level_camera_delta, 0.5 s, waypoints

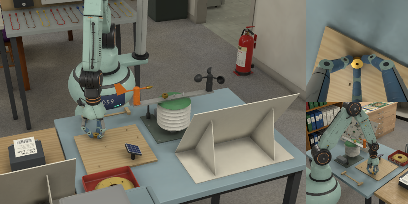R -236 954 1424, 0 100 -1, 95 0 31, 21, tips 0 -18 147, 17 10 148, -16 9 147. Base. Camera 979, 0 49 87, 100 0 0

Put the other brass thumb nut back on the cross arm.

R502489502500500500484t500505496i492494494m508495494 B500500500
